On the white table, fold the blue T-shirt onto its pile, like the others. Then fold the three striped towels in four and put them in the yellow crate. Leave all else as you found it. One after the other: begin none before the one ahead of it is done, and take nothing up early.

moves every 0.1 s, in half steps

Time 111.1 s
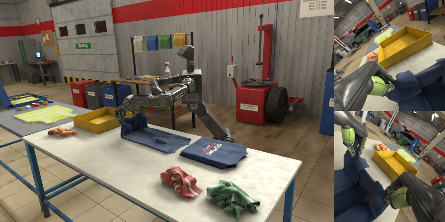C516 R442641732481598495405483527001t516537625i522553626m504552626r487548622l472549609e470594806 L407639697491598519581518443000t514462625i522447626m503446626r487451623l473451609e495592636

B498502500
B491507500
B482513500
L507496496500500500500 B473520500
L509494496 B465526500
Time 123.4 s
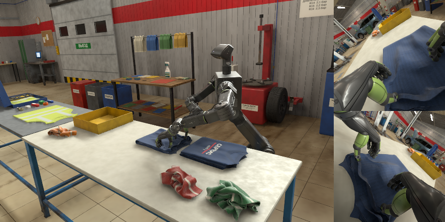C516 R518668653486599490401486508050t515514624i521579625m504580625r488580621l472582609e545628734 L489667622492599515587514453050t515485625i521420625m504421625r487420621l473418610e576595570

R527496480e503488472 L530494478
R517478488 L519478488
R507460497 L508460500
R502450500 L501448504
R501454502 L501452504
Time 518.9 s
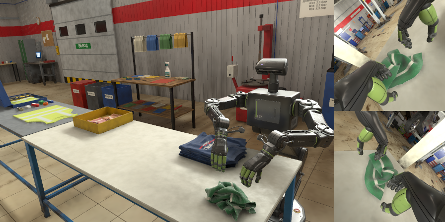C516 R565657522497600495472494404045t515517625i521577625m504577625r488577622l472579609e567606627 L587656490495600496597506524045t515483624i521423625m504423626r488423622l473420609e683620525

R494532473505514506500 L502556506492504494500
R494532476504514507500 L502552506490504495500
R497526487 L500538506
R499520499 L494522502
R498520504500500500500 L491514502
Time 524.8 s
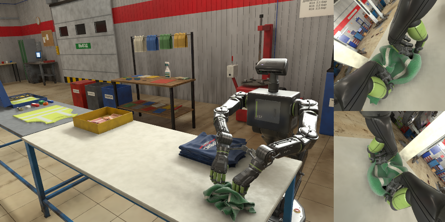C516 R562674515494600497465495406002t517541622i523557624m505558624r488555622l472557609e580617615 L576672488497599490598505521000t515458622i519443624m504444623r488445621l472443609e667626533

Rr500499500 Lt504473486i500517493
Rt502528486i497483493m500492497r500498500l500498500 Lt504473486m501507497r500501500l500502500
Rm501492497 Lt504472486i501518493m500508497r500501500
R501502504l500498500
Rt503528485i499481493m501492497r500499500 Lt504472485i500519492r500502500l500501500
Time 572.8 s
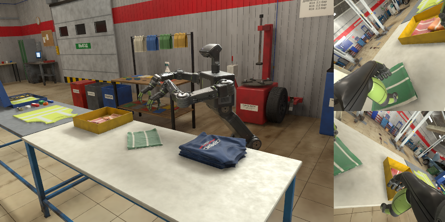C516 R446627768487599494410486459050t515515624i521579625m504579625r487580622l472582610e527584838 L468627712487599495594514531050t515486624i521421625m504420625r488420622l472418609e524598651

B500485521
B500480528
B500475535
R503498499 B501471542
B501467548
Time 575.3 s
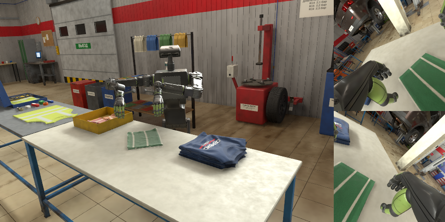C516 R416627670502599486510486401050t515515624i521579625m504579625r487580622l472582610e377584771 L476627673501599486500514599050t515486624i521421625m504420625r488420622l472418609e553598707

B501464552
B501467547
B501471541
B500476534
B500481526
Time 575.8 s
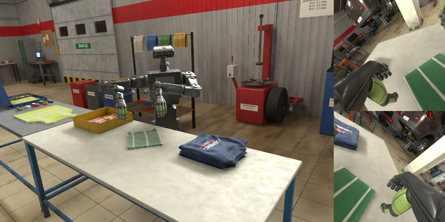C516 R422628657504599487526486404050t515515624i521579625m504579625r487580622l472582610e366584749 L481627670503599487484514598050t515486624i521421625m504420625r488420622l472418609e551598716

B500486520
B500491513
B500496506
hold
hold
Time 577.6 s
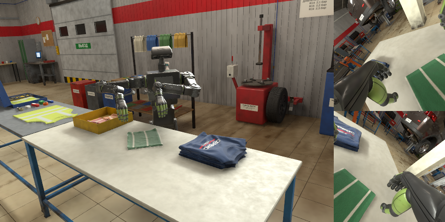C516 R424629654504599488529487405049t515515624i521579625m504579625r487580622l472581610e365584742 L482629668503599488482513598050t515485624i521421625m504420625r488420622l472419609e549599718

R518556472512502504500t500504500i500498500 L496556457512506502500t500495500i500503500m500501500
R516554472510502503500t500498500 L494554457512506502500t501489498i500507499m500504499
R518556474510500503500 L494552459510508503500t500504501i500499500m500501500e482496498
R516554474510500503500 L495552461508508503500e484482496
R516552474510502503500 L496550459508506501500e470484496
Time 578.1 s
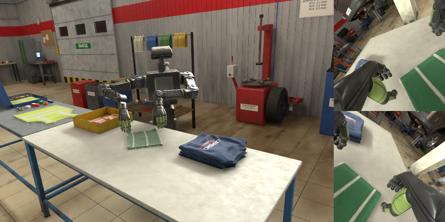C516 R428646646501600499528498404046t515517624i521577625m504577625r487578622l472580610e373588731 L480645656501600498488502599042t515481624i521424625m504423625r488422622l472420609e545600718

R516552474508502503500 L496550459510506501500t500503500
R516554472508502503500 L496550459510506503500i500499500
R516554474510502503500 L495550461508506503500
R512550486e530518476 L497548477504504501500
R504546499e516516488 L499546496
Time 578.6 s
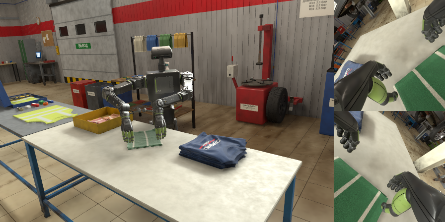C516 R432661640498600507527507404046t515516624i521577625m504577625r487578622l472580610e382593721 L478660646500600507494493600046t515484624i521423625m504423625r488422622l472420609e534603719

R501542504e509518495 L501544504
R501540504e509518495 L501542504
R502524502 L502522502
L502506502
L502498502500500502500
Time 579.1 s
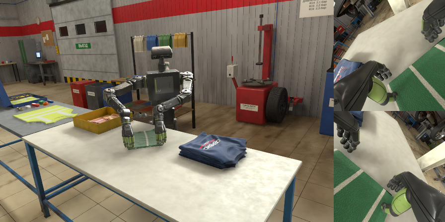C516 R432670640498600507527507404046t515516624i521577625m504577625r487578622l472580610e384596721 L478668646500600507493493600046t515484624i521423625m504423625r488422622l472420609e532608721

hold
hold
hold
L504496503
R502496500 L506496503
hold
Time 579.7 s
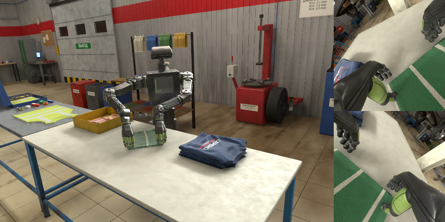C516 R432670640498600506527507404046t515516624i521577625m504577625r487578622l472580610e384596721 L478668646499600507494493600046t515484624i521423625m504423625r488422622l472420609e533608721

R504496503
hold
hold
R502506502 L502506502
R502514502 L502514502
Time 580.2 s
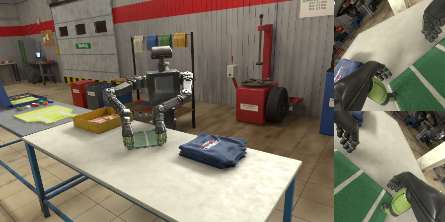C516 R432670640498600506527507404046t515516624i521577625m504577625r487578622l472580610e384596721 L478669646499600507494493600046t515484624i521423625m504423625r488422622l472420609e533608721

R502518502 L501518504
R502516502 L501516504
R502510502 L502510502
hold
hold
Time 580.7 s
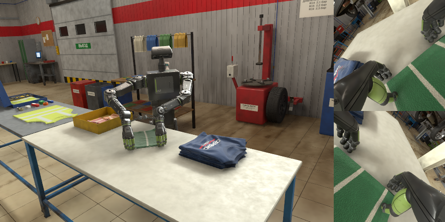C516 R432674640498600506527507404046t515516624i521577625m504577625r487578622l472580610e385598720 L478672646499600506494493600046t515484624i521423625m504423625r488422622l472420609e531610721

hold
R500506502
R500508502
R501508504
hold
Rt501502501
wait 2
R499508504 L503506505
Rt502502500 L503510505
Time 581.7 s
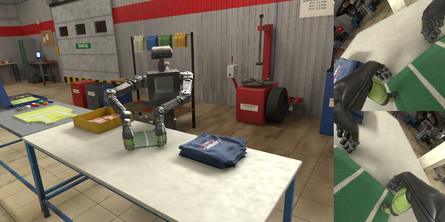C516 R432674639498600507527507404046t514516625i521577625m504577625r487578622l472580610e385598720 L478672646499600506494494600046t515484624i521423625m504423625r488422622l472420609e531610721

hold
hold
R499508506502500500500t501506500i500495500m500495500r500494499l500496500 L503508505504500499500t500495500i500504500m500505500r500505500l500506500
R499506508 L503506508
R499506510502500502500i500495500m500495500r500495500l500496500 L503506510504500501500m500505500r500506500l500506500
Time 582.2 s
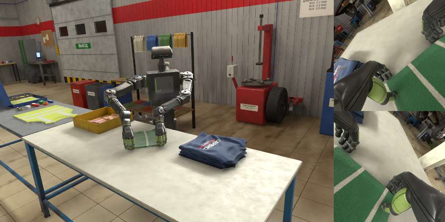C516 R432674640498600508527508404039t515519625i521573625m504573625r487572621l472577610e385598720 L478672646499600508494492600040t515481624i521425625m504427625r488426622l472426609e531610721

R499506510502500502500t500506500i500495500m500495500r500495500l500496500 L503506510504500501500t500496500i500505500m500505500r500506500l500505500
R499506510504500501500t500506500i500495500m500495500r500495500l500496500 L503506510504500499500t500496500m500505500r500506500l500505500
R499506510504500501500i500495500m500495500r500495500l500496500 L502506512506500499500t500496500i500504500m500505500r500506500l500505500
R497506510504500503500t501506500i500495500m500495500r500495500l500496500 Lt500496500i500504500m500505500r500506500l500505500
R497506510504500503500t501506500i500495500m500495500r500495500l500495500 L503508510506500501500t500496500i500504500m500505500r500506500l500505500
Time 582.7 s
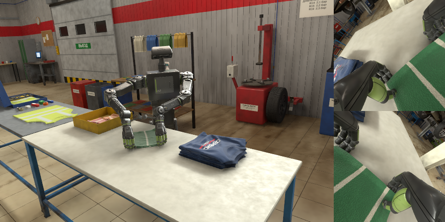C516 R432674642497599511527511404026t515525625i521566625m504565625r487565621l472570610e385598720 L478672647499599510494490599029t515476624i521428625m504435625r488436622l472434609e531610721

R499506510504500501500t501506500i500495500m500495500r500495500l500495500 L502508512506500501500t500496500i500505500m500505500r500506500l500505500
R499506510506500501500t500507499i500495500m500495500r500495500l500494500 L502508512508500499500t500496500m500505500r500506500l500505500
R499506510508500503500t501507499i500495500m500495500r500495500l500494500 L502508512510500499500t500496500i500504500m500505500r500506500l500505500
R499506510508500503500t501506500i500495500m500495500r500495500l500494500 L502508512510500499500t500496500i500504500m500505500r500506499l500505500
R499506510510500503500i500495500m500494500r500495500l500494500 L503508510512500500500t500496500i500504500m500505500r500506499l500505500
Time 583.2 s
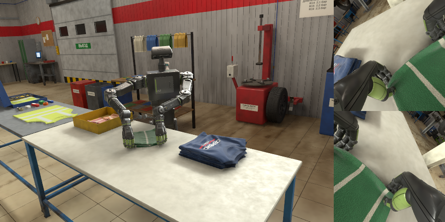C516 R431674643496599517527517405011t515532625i521559626m504558626r487557622l472561610e386597719 L478672649499599516494483598016t515469624i521435625m504442626r487445622l472442609e531609721

R499506510512500504500t500506500i500495500m500494500r500495500l500494500 L503508510514500500500t500496500i500503501m500505500r500506500l501505500
R499506508514500504500t500507500i500494500m500494500r500495500l500494500 L503508510516498500500t500495500i500503501m500506500r500505500l501505500
R499508508516500504500t500508499i500494500m500493499r500495500l500494500 L503508510516500500500t500495500i500503501m500506500r500505500l500505500
R499508510t500504499i500493499m500492499r500494500l500494500 L503508510512500500500t499493500i500504500m500507499l500505500
Ri500493498l501495499 L503508510t499497499i500504500m500508498l500504500
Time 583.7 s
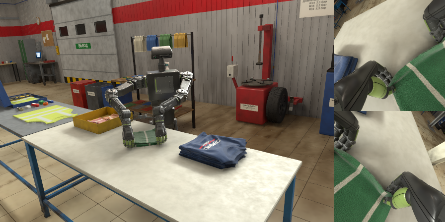C516 R431674644494596526526527407006t515531626i521553626m503551627r487549622l472551610e389597717 L478672650498596527494473596009t516468626i521442625m504447627r487452622l472450609e524607722

R497508510502500502500t502522493i499491496m501494496 Li500504500m500503498
R497506508t504536486i498485493m501492494 Li500504500
Rt505545478i498480490m502489493 Li500504500
Ri500479490 Li500504500
Rt506542479 Li500505500
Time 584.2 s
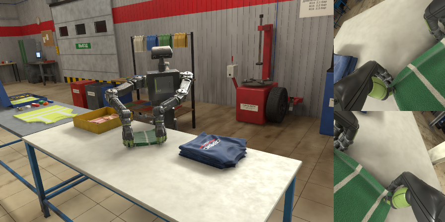C516 R431674645493596526526527407002t516535625i521552626m509552626r487547622l473549609e389597717 L478672651498596527494473596008t515470625i521447626m503447626r487453622l472451609e524607722

Li500505499
Li500506499
Lt501481495i499507497m501506498
Lt503468488i498514494m501509496
Lt504458481i498519490m501512494
Li500520490
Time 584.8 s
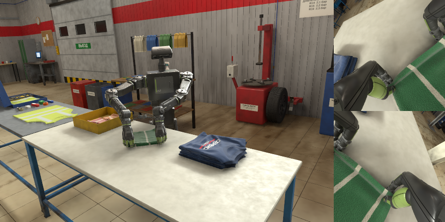C516 R431674645493596526526527407002t516535625i521552626m509552626r487547622l473549609e389597717 L478672651498596528494472596003t516466625i519449625m503447626r487453622l472451609e524607722

R499504506 L503502506500500500500
R498492512498500500500 L502492512496500499500i499521490m502513494
R498480518494500499500 L502478518492500499500
R498468518490500499500 L501468520490500499500t504461481i499522490
R497464520490500497500 L501464522490500501500e540490491
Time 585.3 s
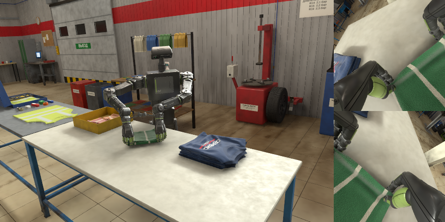C516 R430669647494598521526522406002t516535625i521553626m509552627r487547622l473549609e384595720 L477668654499598522494478597003t516466625i521448626m502447627r487453622l472451609e532608721

R497464524488500496500e468480524 L500466526490500501500i498523489m503514493e537488493
R496464528486500496500 L500466528488500500500t504460480
R498464530484500496500 L498466530486500498500m500515492
R498468530484500496500 L498468530484500498500
R496472532488500496500 L498472532486500500500
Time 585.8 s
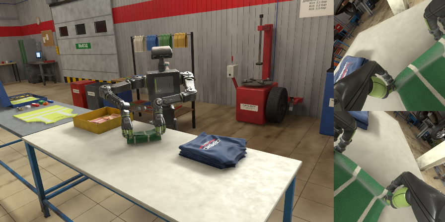C516 R429661654498600508527508404002t516536625i521553626m509552627r487547622l473549609e375591729 L477659660500600508493492599003t518465625i521448626m509447627r487453622l472451609e542605719

R495476536490500497500 L497476536490500501500
R497478538490498497500 L497478538490500499500
R497478538490498497500 L497478538490500499500
R495478538490500497500 L495478538490500501500e508490497
R495480536490500499500 L495480534490500501500
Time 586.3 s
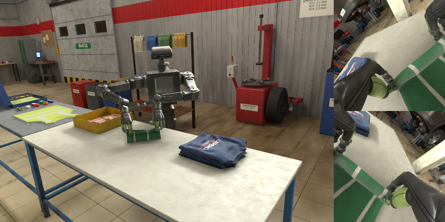C516 R427655663501600498527498404002t516536625i521553626m509553627r487547622l473549609e367590739 L475653669500600498493502600003t518465625i521448626m509447627r487453622l472451609e547604719

R499486522494500499500 L499486522m496515492
R501494508
hold
hold
hold
hold
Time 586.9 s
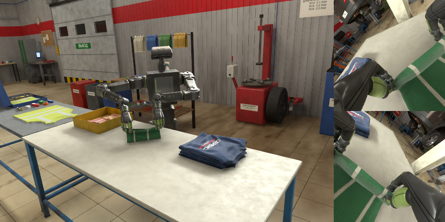C516 R427654664501600497527497404002t516536625i521553626m509553627r487547622l473549609e365590742 L475652671500600497493503600002t517465625i521448626m503447627r487453622l472451609e548604719

R499496524496500499500 L498496526496500499500
R494494546490500497500 L496494546490500499500
R493494553488500496500 L495494554488500498500
R493494553490500497500 L493494553490500499500
R493494552490500497500 L493494552490500501500
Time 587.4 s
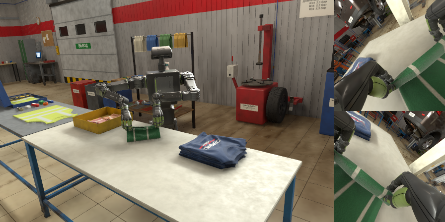C516 R425653675503599489527489404002t516536625i521553626m509553627r487547622l473549609e360590752 L473651681501599489494511599002t517465625i521447626m503447627r487453622l472451609e548605720

R493498550490500499500 L493498550490500501500e490502501
R496504546490500499500 L495506548492500499500
R496512542492500497500 L496512542492500499500
R494518542494500497500 L494518542492500499500e487532508
R495518540492500499500 L495516540492500499500e486544512
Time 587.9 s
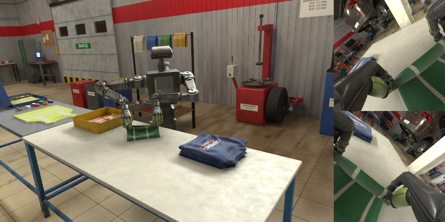C516 R423655686505598481526481405002t516537625i521554626m509553627r487547622l473549609e357589764 L471654693501598480494520598002t517464625i521447626m503447627r487453622l472451609e546609721

R497518540492500499500 L494516542494500499500e486550516
R495518540494500497500 L495516540492500499500e485550518
R495518534494500497500 L495518534492500501500e489548521
R498520528494500499500 L498522528494500501500e491548523
R498522526494500499500 L498524526494500499500e491548525
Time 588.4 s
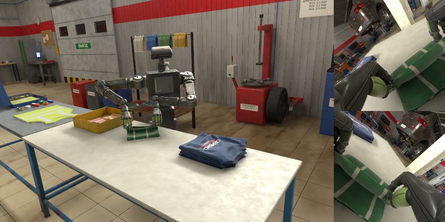C516 R422661695507597475526474407002t516537625i521554626m509553627r487547622l473549609e355588771 L469659702501597474494526596002t517464625i521447626m503447627r487453622l472451609e543623726

R499522524494498499500 L496522526494500499500e490546527
R496524526494500499500 L496522526494500499500e490544529
R497522524494500499500 L497520524494500501500e492540527
R500512514 L500512516e494526517
R501502506498500500500 L501504506498500500500
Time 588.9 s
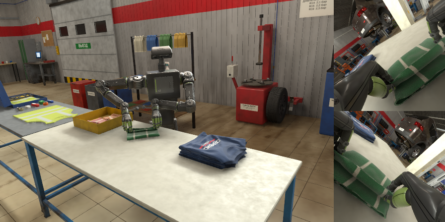C516 R421667701508595471526470408002t516537625i521554626m509553627r487547622l473549609e355588772 L468665707502595470494530595002t517464625i521447626m503447627r487453622l472451609e542633732

hold
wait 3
R502498500
R502498498 L502498500
hold
hold
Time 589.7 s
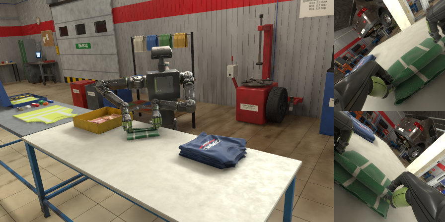C516 R421667701508595470526469408002t516537625i521554626m509553627r487547622l473549609e355588772 L468665707502595469494531595002t517464625i521447626m503447627r487453622l472451609e542633732

hold
R501498504t503534483i498481492m496489494r500503500l499503501 L501498504t502467485i498520491m502511494r500497501l499497501
R501498506t501511495i500504500m496503498r499515502l496512503 L499498506t499490496i500497500m501494499r499485502l497486503e497512510
R499498508t499481500i499522500m497523500r499530502l498529502 L499498508t498517500i500478500m501475499r498469501l498470502e496518516
R499496508t499472500i498525500m498528499r500528500l502527500 L501498508t497527500i499474500m501471499r499470500l501470499e496516514
R501496506t499469499i498519498m498524498r502517498l502520498 L501496506t498530500i499478498m501477498r502483498e496514512
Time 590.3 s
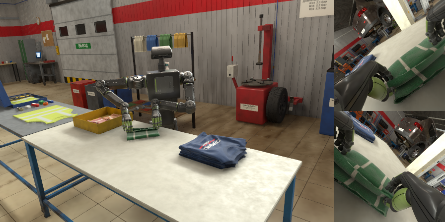C516 R421667702508595470526469408035t515523625i522572627m505573627r486574624l471575611e355587773 L468665708502595469494531595035t516477625i521428627m504426627r486425623l470424612e541636735

R501496506t500485499i498512498m499512498r501509498l502511498 L501496506t499515499i500487498r502490498l502491498e494514511
R501494506r501506499l501507499 L499496506t500504500i500494499m500497500l501495499e494514511
R501494506t500501500m500501500 L499496508e494514511
R501494506t500501500i500501500 L501494506t500499500e494514511
R501494504502500500500r500501500 L501492504e496512512
